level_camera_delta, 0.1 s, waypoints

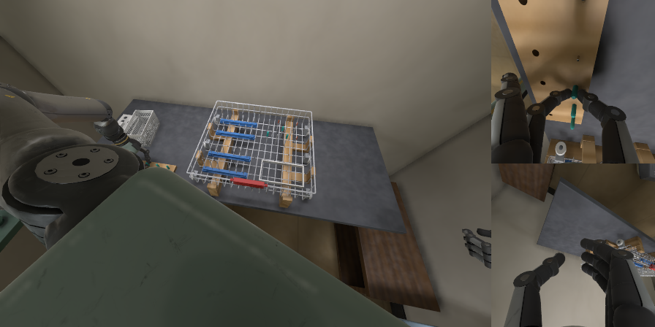R 616 469 63, -13 77 63, -91 16 -38, 25, tips 0 -22 145, 23 20 147, 0 21 146, -23 20 147. L -498 695 435, 21 97 -14, 20 10 97, 5, tips 0 14 145, 23 -89 140, 0 -9 146, -23 -89 140. Base. Camera 736, 0 85 53, 100 0 0

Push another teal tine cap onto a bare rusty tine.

R500500500500500500500t500500500i500501500m500500500r500500500 L499499500499499499495t500494498i500495497m500505498r500496497 B500500500
